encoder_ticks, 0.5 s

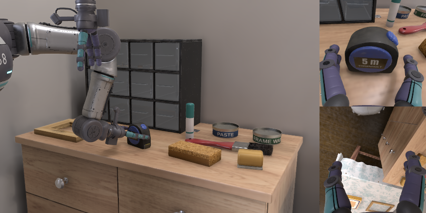R joints 147 -6 56 89 -26 -69 -28, 272 46 280, 0 0 -100, 0 100 0, 83, tips 0 -50 96, 8 49 97, -8 49 97. L joints 94 24 2 113 25 92 95, 307 374 42, 63 72 -29, 75 -66 0, 83, tips 0 49 96, 8 -50 97, -8 -49 97. Torso joints 447. Camera 459 -580 331, -8 97 -21, 100 8 0
3715,1982,2686,3058,1751,1264,1734,83,0,-50,96,8,49,97,-8,49,97,3113,2322,2068,3334,2332,3100,3132,83,0,49,96,8,-50,97,-8,-49,97,447

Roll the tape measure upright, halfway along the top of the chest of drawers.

3715,1982,2685,3060,1750,1267,1735,83,0,-50,96,8,49,97,-8,49,97,3493,2362,1964,3569,2346,2809,3008,83,0,50,96,8,-50,97,-8,-49,97,447
